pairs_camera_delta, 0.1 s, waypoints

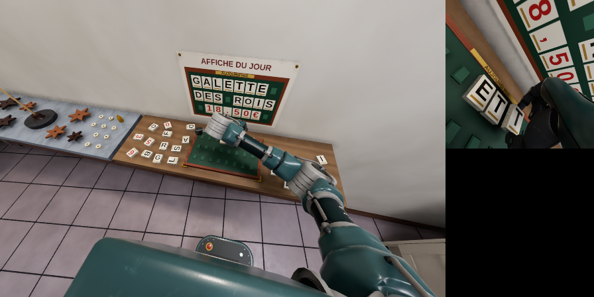R 74 -42 683, 41 58 70, 21 -81 55, 24, tips 15 19 124, 15 73 125, 6 44 70, -10 41 62, -21 39 56. Base. Camera 1466, 0 -57 -82

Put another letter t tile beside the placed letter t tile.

position x=+3 y=+1 z=+6 rotation rx=-0.1 ry=-0.5 rz=-0.4 grip=-15 thumb thumb_x=+1 thumb_y=+8 thumb_z=-1 index index_x=+1 index_y=-7 index_z=-1 middle middle_x=+0 middle_y=+0 middle_z=-1 ring ring_x=+0 ring_y=+0 ring_z=-1 little little_x=+0 little_y=+0 little_z=-1
